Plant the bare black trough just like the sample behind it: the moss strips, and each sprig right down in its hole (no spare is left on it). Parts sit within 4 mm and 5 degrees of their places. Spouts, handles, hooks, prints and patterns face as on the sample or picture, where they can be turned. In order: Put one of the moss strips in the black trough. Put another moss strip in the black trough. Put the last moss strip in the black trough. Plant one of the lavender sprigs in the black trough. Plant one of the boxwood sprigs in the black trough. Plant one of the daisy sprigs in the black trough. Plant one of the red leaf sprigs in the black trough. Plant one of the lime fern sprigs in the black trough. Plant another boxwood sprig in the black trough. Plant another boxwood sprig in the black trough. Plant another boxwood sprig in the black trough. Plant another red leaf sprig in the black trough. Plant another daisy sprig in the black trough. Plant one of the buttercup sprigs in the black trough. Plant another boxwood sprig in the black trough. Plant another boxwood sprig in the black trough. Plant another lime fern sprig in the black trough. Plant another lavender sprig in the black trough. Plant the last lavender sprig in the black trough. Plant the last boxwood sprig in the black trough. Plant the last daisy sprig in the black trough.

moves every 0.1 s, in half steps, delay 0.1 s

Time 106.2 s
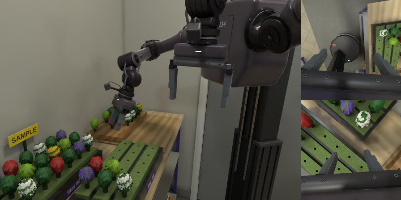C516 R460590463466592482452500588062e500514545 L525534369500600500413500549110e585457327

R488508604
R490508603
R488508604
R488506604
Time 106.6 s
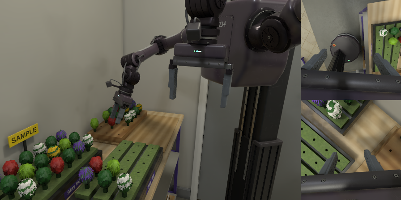C516 R457592486466592482452500588062e513507561 L525534369500600500413500549110e585457327

R488508604
R488508604
R490508603
R490506603
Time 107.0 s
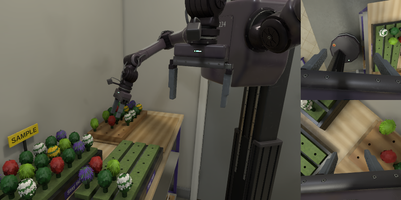C516 R454594509466592482452500588062e525499570 L525534369500600500413500549110e585457327

R488506604
R488508604
R490508603
R489510601
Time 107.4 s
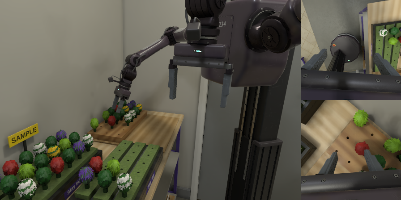C516 R451596532466592481452500588062e532494574 L525534369500600500413500549110e585457327

R491514594
R494520572501500502500
R497522546
R500514519
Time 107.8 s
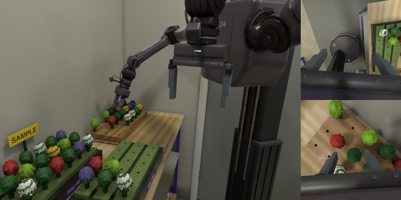C516 R449600551466592481452500588062e534492574 L525534369500600500413500549110e585457327

R501502504
hold
hold
hold
hold
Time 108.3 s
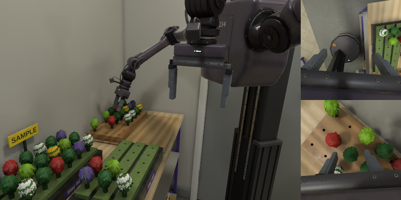C516 R449601552466592482452500588062e534493574 L525534369500600500413500549110e585457327

R503498497
hold
hold
R501502497
R503518497
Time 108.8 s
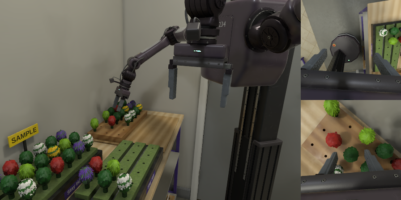C516 R449601552466592482452500588062e534493574 L525534369500600500413500549110e585457327

R502538495
R501550497
R501550497
R504544499
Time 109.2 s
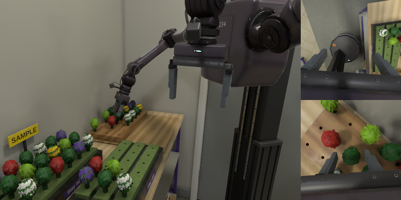C516 R449609552466592481452500588062e531497573 L525534369500600500413500549110e585457327

R504534499
R504518499
hold
hold
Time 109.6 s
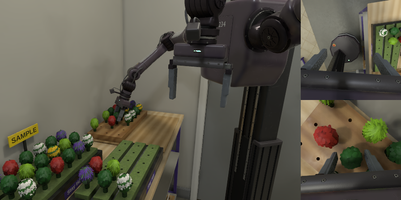C516 R449616551466592481452500588062e528501571 L525534369500600500413500549110e585457327

R502498499500500500472
hold
hold
hold
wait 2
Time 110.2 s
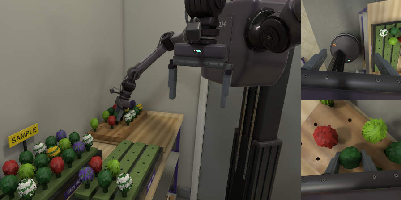C516 R449617552466592481452500588043e528501571 L525534369500600500413500549110e585457327

R502492499
R502466499500500500492
R501436497
R507414489
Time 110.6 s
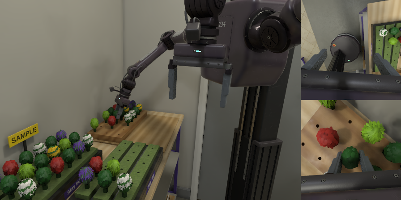C516 R449612552466592481452500588036e529499572 L524534369500600500413500549110e585457327

R514406474
R525426444
R534454418500500500507
R539476401
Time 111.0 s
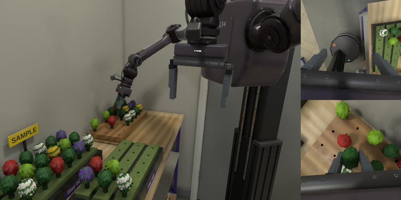C516 R452596545466592482452500588036e536490575 L525534369500600500413500549110e585457327

R542490398
R542498398
R540500397
R537500394
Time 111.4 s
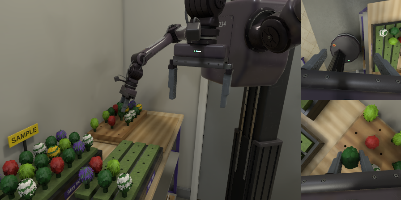C516 R461593521466592482452500588036e536490575 L525534369500600500413500549110e585457327

R533498395
R530498394e450542478
R528500393e438542469
R524500394e432548458
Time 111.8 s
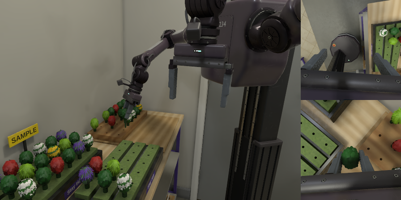C516 R468593497466592482452500588036e528498572 L525534369500600500413500549110e585457327

R526500393
R523500392
R521498393
R519498393
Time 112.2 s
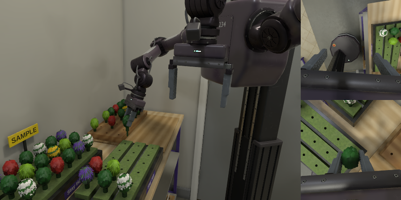C516 R473593473466592481452500588036e513509561 L525534369500600500413500549110e585457327

R519498391
R519500391e438540392
R519500391
R518498394
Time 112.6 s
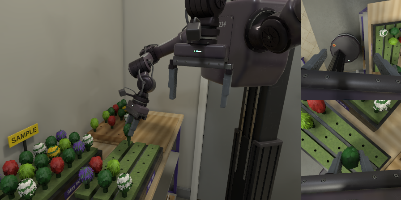C516 R476593449466592482452500588036e499520540 L525534369500600500413500549110e585457327

R518498394
R519498393
R519500393e484510385
R518502394e493502386
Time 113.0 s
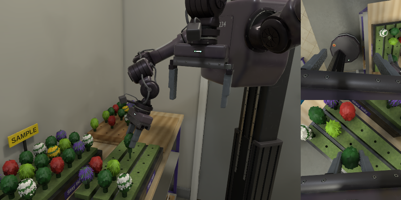C516 R480594425466592482452500588036e492526514 L525534369500600500413500549110e585457327

R515504399
R513512423
R510518452
R505514479
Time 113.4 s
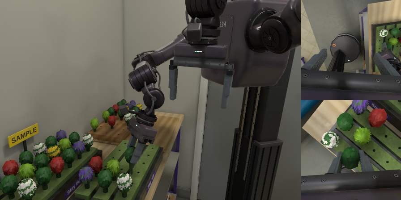C516 R483596405466592482452499588036e492527492 L525534368500600500413500549110e585457327

R503504497
hold
hold
hold
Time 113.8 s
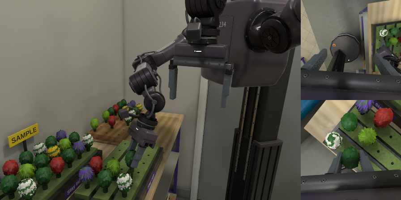C516 R483597404466592481452500588036e493528490 L525534369500600500413500549110e585457327

hold
R501498504
hold
hold
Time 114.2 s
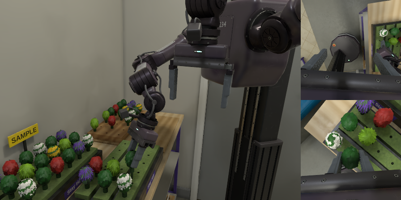C516 R483597404466592482452500588036e493528490 L525534368500600500413500549110e585457327

hold
hold
R501508504
R501518504
R501524504
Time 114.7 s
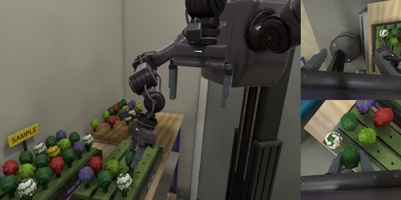C516 R483598404466592482452500588036e493528490 L525534368500600500413500549110e585457327

R501524502
R501524502
R501524502
R501524504
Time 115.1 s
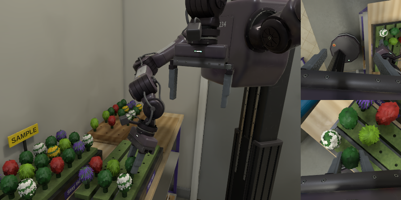C516 R483604404466592482452500588036e494530491 L525534369500600500413500549110e585457327

R501526504
R501524504
R501520504
R501514504
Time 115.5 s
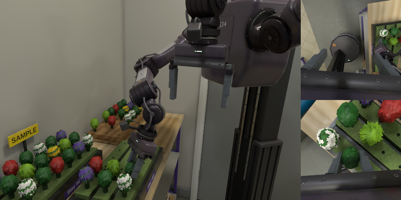C516 R483608404465592481452500588036e495531491 L525534369500600500413500549110e585457327

hold
hold
R501498502500500500500
hold
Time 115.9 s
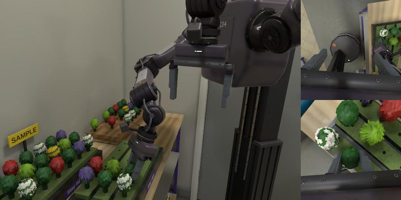C516 R483609404465592481452500588036e495532491 L525534369500600500413500549110e585457327

hold
hold
R501498502500500500526
hold
hold
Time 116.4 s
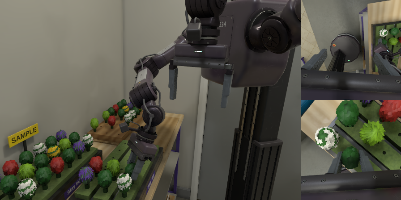C516 R483609404466592481452500588036e495532491 L525534369500600500413500549110e585457327

hold
hold
hold
R503498503
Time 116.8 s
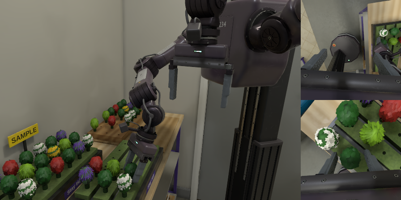C516 R482609404466592482452500588062e495532491 L525534368500600500413500549110e585457327

R503480503
R503456503
R501430508
R498410513e481466494
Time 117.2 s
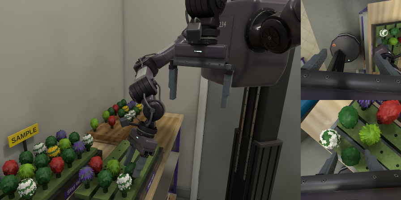C516 R483603404466592481452500588062e494531491 L525534368500600500413500549110e585457327

R493418539e467444516
R488444574e460432555
R486470598e470446583
R485490607e490474597
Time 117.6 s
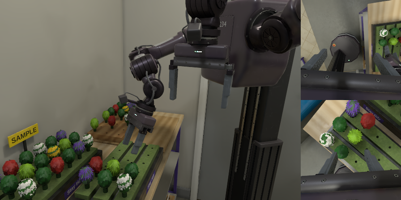C516 R481588415465592481452500588062e488521497 L525534368500600500413500549110e585457327

R483502608e506490606
R482504606e517490608
R484506603e526488610
R484508603e534482609
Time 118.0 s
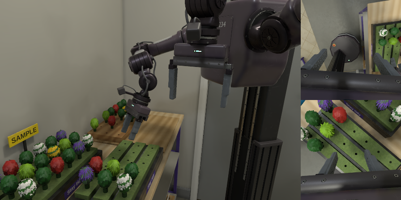C516 R477588438465592481452500588062e488516521 L525534369500600500413500549110e585457327

R484508605
R484506605
R482506606
R484506603
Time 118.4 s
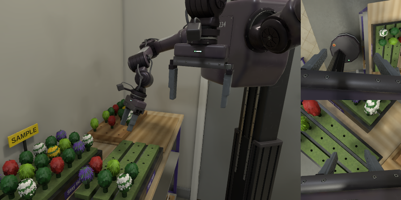C516 R473589461466592481452500588062e498512545 L525534369500600500413500549110e585457327

R484506603
R484508603
R482506604
R484506603
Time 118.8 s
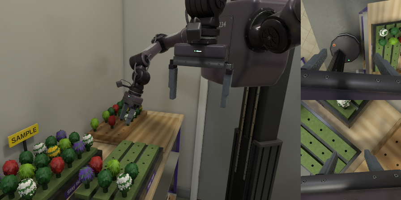C516 R469591484466592481452500588062e514504563 L525534369500600500413500549110e585457327

R484506603
R484508603
R484506603
R484506603
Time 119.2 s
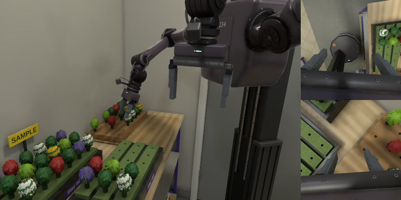C516 R465593504466592481452500588062e529496572 L525534369500600500413500549110e585457327

R483506602502500499500
R485506601
R483506602
R484506603
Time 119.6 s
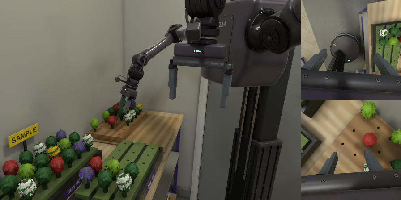C516 R461594527466592482452500588062e538490575 L525534369500600500413500549110e585457327

R486506603
R486504603
R485506601
R484510597
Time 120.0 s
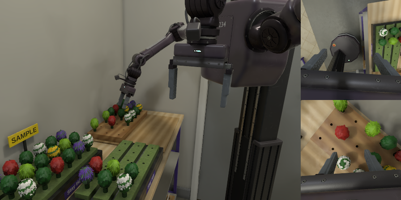C516 R457596553466592482452500588062e541488576 L525534369500600500413500549110e585457327

R488518579
R493524553
R497518529
hold
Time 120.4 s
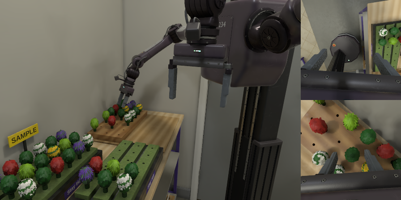C516 R454601568466592482452500588062e538490575 L524534369500600500413500549110e585457327

hold
hold
hold
hold
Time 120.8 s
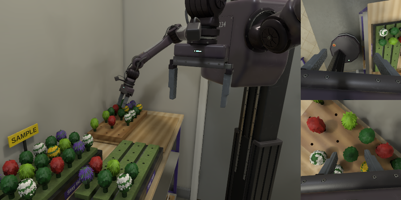C516 R454601568466592482452500588062e538490575 L525534369500600500413500549110e585457327

R501498497
hold
hold
hold
R503518497
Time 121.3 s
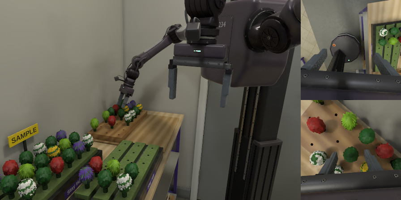C516 R454601568466592482452500588062e538490575 L525534369500600500413500549110e585457327

R502538495
R503550497
R502552499
R504546499
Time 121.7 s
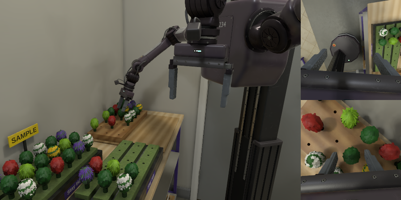C516 R454608568466592482452500588062e534494574 L525534369500600500413500549110e585457327

R501532497
R504516499
R504504499
hold
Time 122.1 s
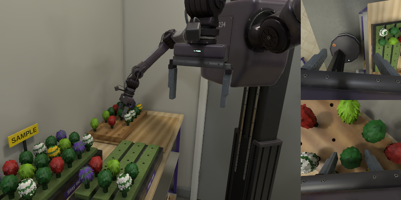C516 R454616568466592482452500588062e531498573 L525534369500600500413500549110e585457327

hold
R502496499500500500472
hold
hold
R501498497
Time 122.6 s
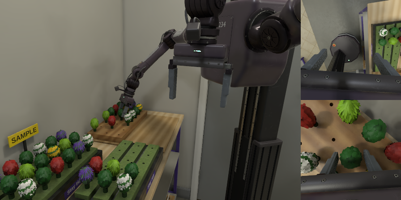C516 R454616568466592482452500588051e531498573 L525534369500600500413500549110e585457327

hold
hold
R502494499
R502468499500500500493
